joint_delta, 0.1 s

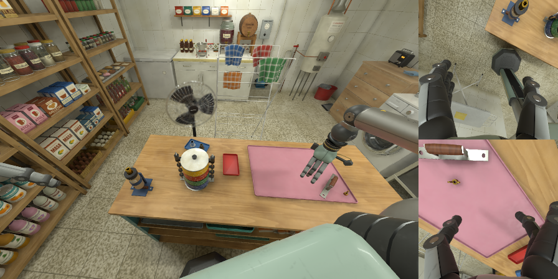R joints 118 89 -133 84 -76 3 -36, 373 -641 155, -1 1 -100, -51 86 2, 101, tips 0 -60 145, 23 103 129, 0 58 147, -23 103 129. L joints -3 134 17 124 -70 42 -131, 392 369 447, 0 0 -100, 0 -100 0, 126, tips 0 76 145, 23 -74 147, 0 -74 147, -23 -74 147. Torso joints 887. Base. Head -16 45. Camera 132 -24 756, 68 -20 -71, -28 -96 0

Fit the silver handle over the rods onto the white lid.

R469512498421529516436501t500500500i500500500m500500500r500501500 L499500500500500500500500 B500500500 E500500
